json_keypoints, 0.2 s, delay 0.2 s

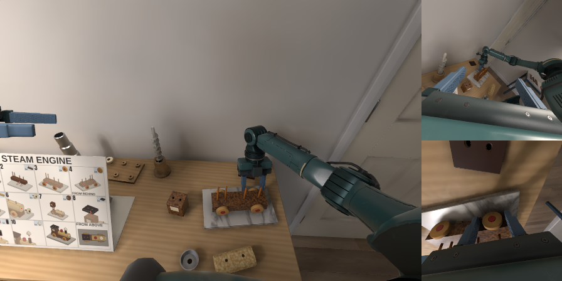R 466 -297 823, -35 8 -93, -21 -98 -1, 55. L 491 199 1212, 3 -96 -27, -91 -14 39, 110. Base. Head -17 41. Camera 110 -25 1432, 72 -22 -66, -29 -96 0
{"right": {"points": [507.3, -306.3, 935.1, 473.4, -259.9, 823.2, 457.6, -333.7, 822.9]}, "left": {"points": [487.2, 314.8, 1244.1, 431.4, 190.4, 1237.1, 549.7, 208.2, 1186.2]}, "base": [0.0, 0.0, 0.000], "head": [-0.299, 0.722]}

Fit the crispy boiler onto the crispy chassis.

{"right": {"points": [517.8, -305.0, 986.3, 493.1, -256.1, 873.0, 471.4, -329.1, 871.8]}, "head": [-0.298, 0.722]}
